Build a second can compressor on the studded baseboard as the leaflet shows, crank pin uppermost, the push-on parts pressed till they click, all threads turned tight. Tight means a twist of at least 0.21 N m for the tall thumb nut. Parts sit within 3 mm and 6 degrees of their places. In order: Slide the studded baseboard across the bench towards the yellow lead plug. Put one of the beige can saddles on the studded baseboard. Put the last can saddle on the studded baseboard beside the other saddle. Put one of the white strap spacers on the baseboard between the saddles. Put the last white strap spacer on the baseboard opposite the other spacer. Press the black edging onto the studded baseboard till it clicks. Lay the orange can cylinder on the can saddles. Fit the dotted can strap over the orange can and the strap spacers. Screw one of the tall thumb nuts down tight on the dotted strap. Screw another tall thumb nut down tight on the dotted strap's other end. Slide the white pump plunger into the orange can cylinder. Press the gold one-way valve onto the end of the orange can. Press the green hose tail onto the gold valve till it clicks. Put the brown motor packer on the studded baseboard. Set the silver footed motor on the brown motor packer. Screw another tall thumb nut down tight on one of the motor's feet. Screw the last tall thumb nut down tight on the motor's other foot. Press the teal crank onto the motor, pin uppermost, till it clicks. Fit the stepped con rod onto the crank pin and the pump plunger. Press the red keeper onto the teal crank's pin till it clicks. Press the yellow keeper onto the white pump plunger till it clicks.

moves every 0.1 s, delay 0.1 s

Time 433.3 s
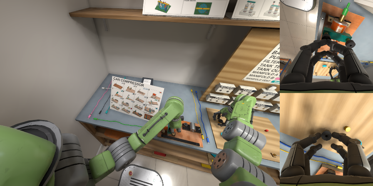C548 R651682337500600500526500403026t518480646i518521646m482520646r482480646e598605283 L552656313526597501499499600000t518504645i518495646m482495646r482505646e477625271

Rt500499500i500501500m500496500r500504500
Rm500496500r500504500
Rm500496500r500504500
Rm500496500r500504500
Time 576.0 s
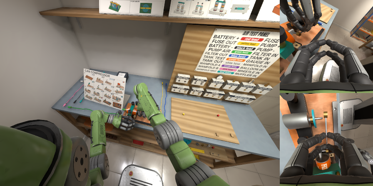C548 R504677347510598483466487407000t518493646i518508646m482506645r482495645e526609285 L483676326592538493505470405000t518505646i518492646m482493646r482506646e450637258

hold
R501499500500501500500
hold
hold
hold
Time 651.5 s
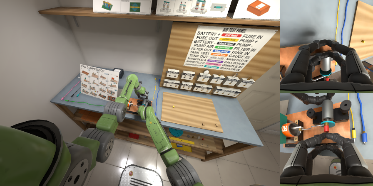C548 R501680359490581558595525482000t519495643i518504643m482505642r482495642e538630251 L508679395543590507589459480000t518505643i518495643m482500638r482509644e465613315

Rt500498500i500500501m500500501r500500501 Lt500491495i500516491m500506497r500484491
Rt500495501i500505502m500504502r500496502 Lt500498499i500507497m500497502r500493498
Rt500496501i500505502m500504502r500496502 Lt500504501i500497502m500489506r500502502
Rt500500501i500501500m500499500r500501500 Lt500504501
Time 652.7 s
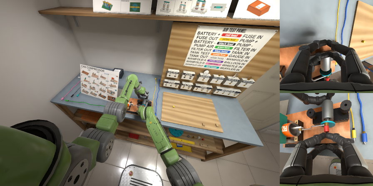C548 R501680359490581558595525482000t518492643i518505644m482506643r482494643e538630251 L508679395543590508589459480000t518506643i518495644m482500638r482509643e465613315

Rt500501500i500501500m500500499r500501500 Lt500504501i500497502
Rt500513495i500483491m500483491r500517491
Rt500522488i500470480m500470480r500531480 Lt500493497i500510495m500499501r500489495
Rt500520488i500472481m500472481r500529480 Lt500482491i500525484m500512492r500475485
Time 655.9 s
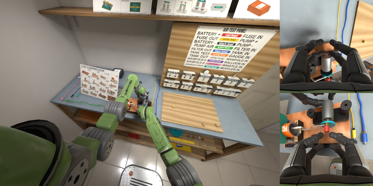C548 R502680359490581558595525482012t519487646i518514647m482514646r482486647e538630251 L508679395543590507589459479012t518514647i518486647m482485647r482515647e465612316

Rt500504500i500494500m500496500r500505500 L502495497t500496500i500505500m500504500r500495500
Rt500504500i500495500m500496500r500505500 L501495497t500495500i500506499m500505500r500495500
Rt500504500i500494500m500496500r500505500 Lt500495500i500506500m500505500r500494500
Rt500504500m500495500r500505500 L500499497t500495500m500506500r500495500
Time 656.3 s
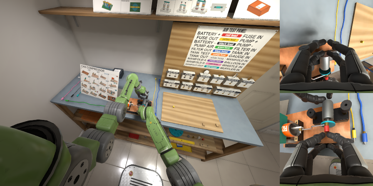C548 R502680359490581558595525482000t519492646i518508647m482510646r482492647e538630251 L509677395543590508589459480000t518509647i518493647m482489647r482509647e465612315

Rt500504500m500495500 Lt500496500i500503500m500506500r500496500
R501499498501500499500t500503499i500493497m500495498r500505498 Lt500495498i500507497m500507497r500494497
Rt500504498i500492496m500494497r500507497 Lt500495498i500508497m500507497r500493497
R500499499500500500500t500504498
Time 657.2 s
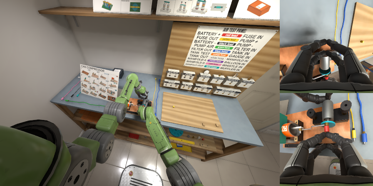C548 R502680359491581558595524482000t519493647i518505647m482507646r482494647e538630251 L509677395543590508589459480000t518506647i518494648m482493647r482505647e465613314

R503500498t500503498
R502499499r500505497 Lm500505498r500494498
R501499500 L499500496
R500500501i500495498r500505498 L499500495r500495497
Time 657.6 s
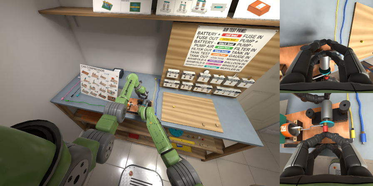C548 R502680359491581559595524482000t519493646i518505647m482507646r482494646e538630250 L509677395543590508589459480000t518506647i518494647m482493647r482505647e465613314

R500500502t500507497i500489495m500490495r500511495 L499500495t500497498r500495497
R501500503t500517492i500477487m500477487r500524487 L500501495i500505497m500504498
R501500504t500526484i500465475m500465476r500535475 L499502495
R501499505t500527483i500463473m500464474r500537473 L499502494
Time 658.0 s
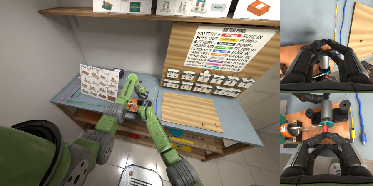C548 R502681359491581558595524481000t518494646i518504646m482506646r482496646e538630252 L508677395543590509589459479000t518507647i518494647m482493647r482505646e465613314

Rm500464474
Li500505498
hold
Lt500497498r500496498
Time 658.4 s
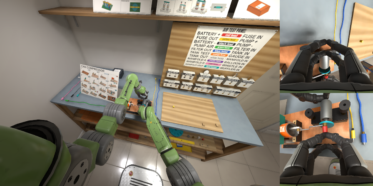C548 R502681359491581558595524481000t518494646i518504645m482506646r482496646e538630252 L508677394543590510589459479000t518507646i518494646m482493647r482505646e465614313

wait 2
Li500504498
Lt500498499
hold
R500497505 L499503493
R500497506 L498504492m500504498
R500496507 L498505491
R500495508 L498506490
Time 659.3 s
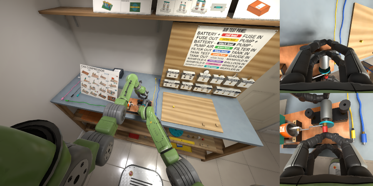C548 R502681359491581558595524481000t518494646i518504645m482506646r482496646e538630252 L508677394544589510589459479000t518507646i518494646m482492647r482505646e465614313

R500495509 L498507490
R500494510i500464475 L498508489
hold
L498509489
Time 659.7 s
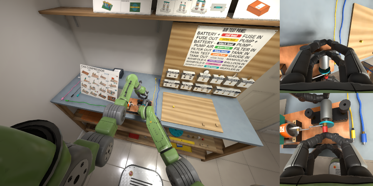C548 R502681360491582557595524481000t518495646i518504645m482506646r482496646e538630252 L508676395544589511589459478000t518507646i518494646m482492647r482505646e464614312

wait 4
R500494511 L498509488
R500493512 L497510487
L497511487
R501492513 L497512486
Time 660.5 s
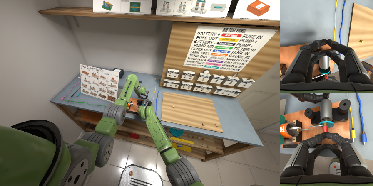C548 R502681360491582557595524481000t518495646i518504645m482506646r482496646e538630253 L508676395544589511589459478000t518507646i518494646m482492647r482505646e464615312

R501492514 L497512485
L497513485
hold
hold
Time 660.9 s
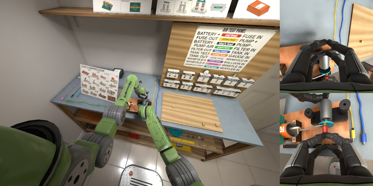C548 R502681360491582557595524481000t518494646i518504645m482506646r482496646e538630253 L508677395544589512588459478000t518507646i518494646m482492646r482505646e464615312

hold
hold
Lm500504498
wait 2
R500493511 L498511487i500503498
R500494508 L498508490
R500496505 L499506493
R500497503 L499503495t500498499
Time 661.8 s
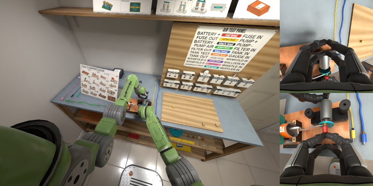C548 R502681359491582557595524481000t518494646i518504645m482506646r482496646e538630252 L509677394544589511589459478000t518507646i518494646m482492646r482505646e464615312

R500499500 L499501497
R500499498 L500499498
R500498497i500463474 Lr500497499
R499497498 Lr500497498
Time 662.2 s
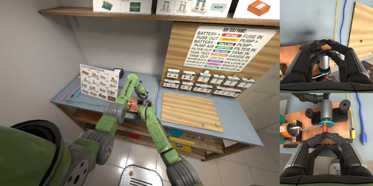C548 R502681359491581558595524481000t518495646i518504645m482506646r482496646e538630251 L509677394543590509589459479000t518507646i518494646m482493646r482505646e465613313

Rt500521488i500470481m500471482r500530481 Lm500503498
R500498499t500522488i500469480m500470481
R500498500t500521489i500471482m500471483r500529482 L499500497
R500497502t500515493i500479489m500480490r500520489 L499501495r500497499
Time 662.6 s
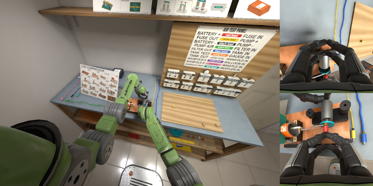C548 R502680359491581558595524482000t518494646i518504646m482506646r482496646e538630251 L509677394543590508589459479000t518507646i518494646m482492646r482505645e465613313

R501496504t500514493 L499503494
R501495505t500517491i500476486m500476487r500524486 L498505492
R501495507t500520489i500472483m500473483r500527483 L498506491
R501494509t500522487i500469480m500469480r500530480 L498508489
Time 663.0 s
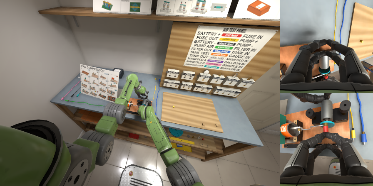C548 R502680359491581558595524481000t518494646i518504646m482506646r482496646e538630252 L509677394544589510589459479000t518507646i518494646m482492646r482505646e465614313

R501493510t500525485i500466477m500466477r500533477 L498509488
R501492511t500527483i500464474m500464474r500536473 L497511487
hold
hold
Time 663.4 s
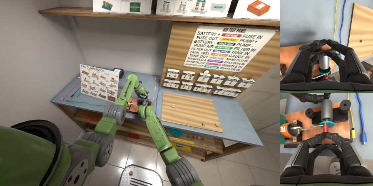C548 R502680359491582557595524481000t518494646i518504645m482505646r482496646e538630253 L508677394544589511589459478000t518507646i518494646m482492645r482505646e464614312

R501491511 Lm500503499
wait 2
R501493509 L498510488
R501494506 L498509490
R500496504 L499508492
R500497501 L499507494
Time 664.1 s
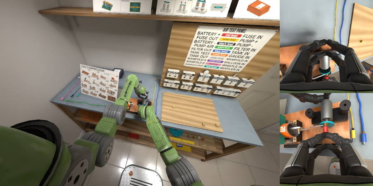C548 R502680359491582557595524481000t518494646i518503645m482505646r482496646e538630252 L508677394544589511589459478000t518507646i518494646m482493645r482506646e465614312

R500498499 L500506495i500504499
R500500497 L500505495m500501500
Lr500496498
L500504495
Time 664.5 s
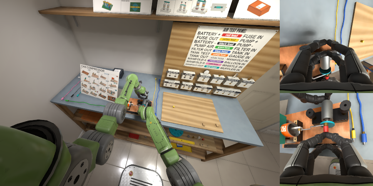C548 R502680359491581558595524481000t518494646i518504646m482505646r482496646e538630251 L508677394543590509589459479000t518507646i518494646m482495644r482507646e465613313

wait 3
Lr500496498
R501499498
Rt500521488i500471481m500471482r500529481
R501498498t500514492i500480488m500480488r500520488 Lm500500501
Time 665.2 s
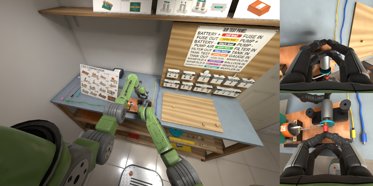C548 R502680358491581558595524482000t518494646i518504646m482505646r482496646e539630250 L508677394543590509589459479000t518507646i518494646m482495644r482507646e465613313

Rt500507496i500489495m500490495r500510495
Rt500501499i500498499m500498499r500502499
Rt500501499i500498499m500499499 Lm500499500
Rt500498499i500503500m500502499r500498499 Lr500496498
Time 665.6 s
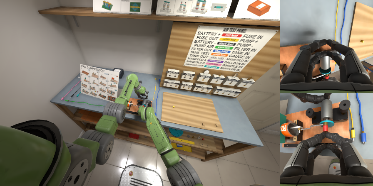C548 R502680358491581559595524482000t518493646i518504646m482507646r482495646e539630250 L508677394543590509589459479000t518507646i518494646m482495644r482507646e465613313

Rt500491500i500511501m500509500r500490500
Rt500487500i500516501m500513501r500485501 Lr500497499
Rr500487501 Lr500497499
Rt500495500i500507500
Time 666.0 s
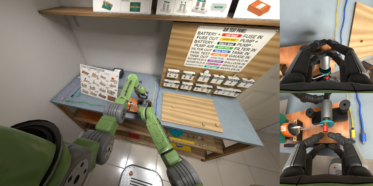C548 R502680358491581558595524482014t518484646i518514647m482514646r482487646e539630250 L508677394543590509589459479000t518507646i518494646m482494644r482507646e465613313

Ri500502500m500502500r500498500
R500499499t500501500
Ri500499500m500499500
Rr500501500
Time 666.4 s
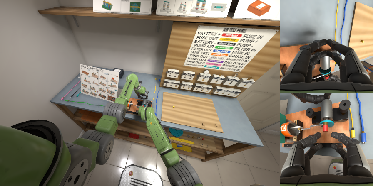C548 R502680358491581558595524482025t518479646i518520647m482520647r482480647e539630250 L508677394543590509589459479000t518507646i518494646m482494644r482507646e465613313

Rt500501500
R501498502
R501498504i500499500m500499500r500501500
R502499506
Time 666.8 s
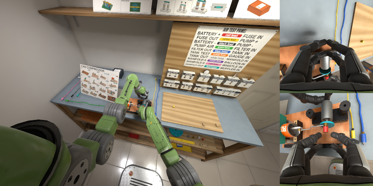C548 R502680359491581559595524482023t518481646i518519647m482520647r482481647e538630251 L508677394543590509589459479000t518507646i518494646m482494644r482507646e465613313

R502500505
R501499504
R501498503t500501500
hold
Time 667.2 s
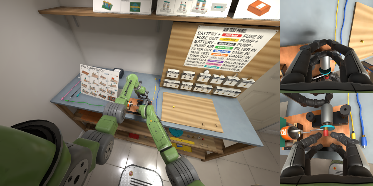C548 R503680362491581558595524482022t518481646i518519647m482519647r482481647e538630253 L508678394543590509589459479000t518507646i518494646m482494644r482507646e465613313

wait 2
Rt500504501i500494500m500494500r500505500
R500499499
Rt500505500i500494500m500494500r500505500
Rt500506500i500494500m500494500r500505500
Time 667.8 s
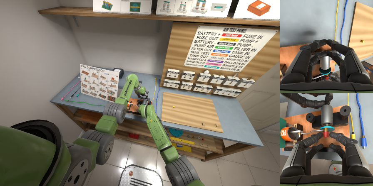C548 R503680362491581558595524482015t518485647i518515647m482515647r482484647e538630253 L508678394543590509589459479000t518507646i518494646m482494644r482507646e465613313

R500499498t500501500i500499500m500494500r500505500
Ri500499499m500494500r500506500
Rm500494500r500506500
Rt500501499r500506500
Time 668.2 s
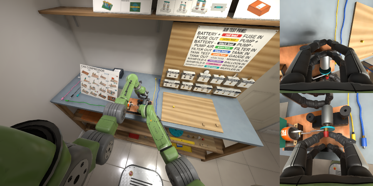C548 R503680362491581559595524482012t518486648i518514648m482508647r482490647e538630253 L508678394543590509589459479000t518507646i518494646m482494644r482507646e465613313

Rt500507497i500492497m500494497r500506497
Rt500511496i500487495m500489494r500510494
Rt500508497i500489496m500491495r500507495
Ri500489496r500508496
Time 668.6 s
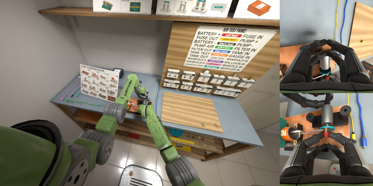C548 R503680362491581558595524482009t518488647i518513647m482505647r482493646e538630253 L508678394543590509589459479000t518507646i518494646m482494644r482507646e465613313

Rt500507497m500492496
Rt500508497i500488496
Rm500491495r500509496
Ri500487495r500510496
R500499498m500490495
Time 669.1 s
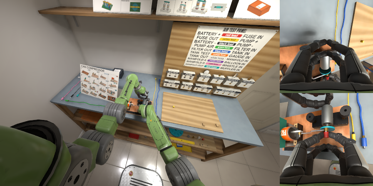C548 R503680362491581558595524482009t518488647i518512647m482505646r482493646e538630253 L508678394543590509589459479000t518507646i518494646m482494644r482507646e465613313

R500499497t500509496i500486494r500510495
R500499497r500511495
Rt500510496m500489495
hold
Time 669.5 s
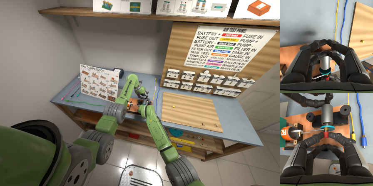C548 R503680362491581558595524482009t518488647i518512647m482505646r482494646e538630253 L508678394543590509589459479000t518507646i518494646m482494644r482507646e465613313

Ri500485494m500488494r500512495
Rr500512494
Rt500511496i500484493
Rm500487494r500513494
Rm500487493
R500499497t500511495i500483493m500486493
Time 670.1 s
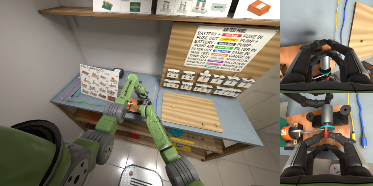C548 R503680362491581558595524482008t518488647i518512647m482505646r482494646e538630253 L508678394543590509589459479000t518507646i518494646m482494644r482507646e465613313

R500499496t500512495i500483492r500514493
R500499494i500482492m500485493
R499499493
R498499491t500513494m500485492r500515492
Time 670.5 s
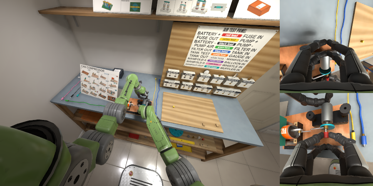C548 R502680360491581559595524482008t518488647i518512647m482505646r482494646e538630252 L508678394543590509589459479000t518507646i518494646m482494643r482507646e465613313

R498499489i500481491
R499499490
Ri500480491m500484491r500516492
Rm500483491
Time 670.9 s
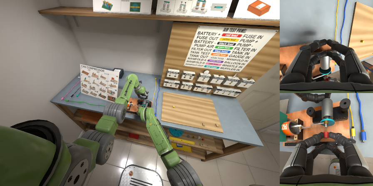C548 R502680357491581559595524482008t518488647i518512647m482505646r482494645e539630249 L508678394543590509589459479000t518507646i518494646m482494644r482507646e465613313

Rt500514494r500517492
hold
R501500500
R501500503
R502499505i500479490r500517491
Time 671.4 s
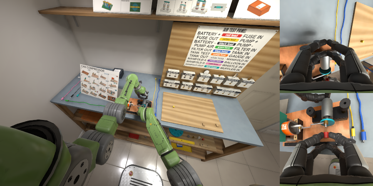C548 R502680357491581559595524482008t518488647i518512647m482504646r482494646e539630249 L508678394543590509589459479000t518507646i518494646m482494644r482507646e465613313

R502499505
R501499504
R501499503
R501499501
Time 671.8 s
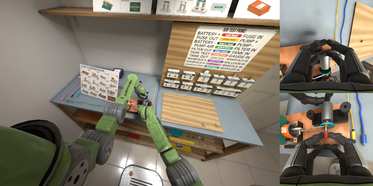C548 R502680360491581558595524482008t518488647i518512647m482504646r482494646e538630251 L508678394543590509589459479000t518507646i518494646m482494644r482507646e465613313

R501499500
R500499500
R501499500
R501499500
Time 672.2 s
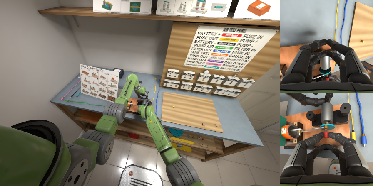C548 R502680361491581558595524482008t518488647i518512647m482504646r482494646e538630252 L508678394543590509589459479000t518507646i518494646m482494644r482507646e465613313

R500499500
R500500500
R501499500
R501499500
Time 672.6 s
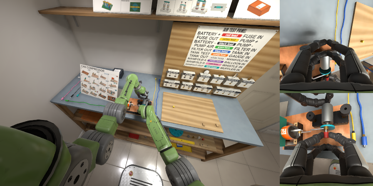C548 R502680361491581558595524482008t518488647i518512647m482504646r482494646e538630253 L508678394543590509589459479000t518507646i518494646m482494643r482507646e465613313

R501499501
hold
hold
hold
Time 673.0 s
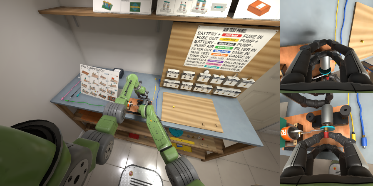C548 R503680362491581558595524482008t518488647i518512647m482504646r482494646e538630253 L508678394543590509589459479000t518507646i518494646m482494643r482507646e465613313

R500499499t500521489i500470483m500473483r500526484
R500498500t500527485i500462476m500466476r500534477
Rt500527484i500462475m500466475r500534476
R501499500m500466475
R501499500r500534476
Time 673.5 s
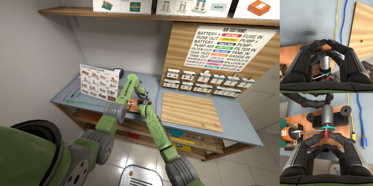C548 R503680362491581558595524482006t518489646i518511646m482504645r482494645e538630254 L508678394543590509589459479000t518507646i518494646m482494643r482507646e465613313

R501498501
R501498501 L500504494
R501497502 L500505493e500505499
R501497503 L499506492e500506498
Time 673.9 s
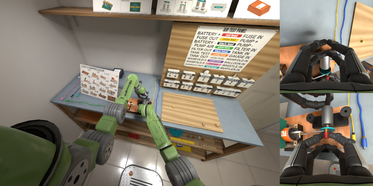C548 R503680363491581558595524482006t518489646i518512646m482504645r482494645e538630254 L508677394543590509589459479000t518507646i518494646m482494644r482507646e465613313

R501496504 L499507491e499505497
Le500504498
Re499496504
hold
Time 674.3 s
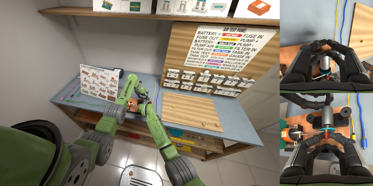C548 R503679363491581558595524481006t518490646i518512646m482504645r482494645e537629255 L508677394543590510589459479000t518507646i518494646m482494644r482507646e465614312

hold
hold
R501496504 L499508490
R501495506 L499508489
R502494506 L499509488
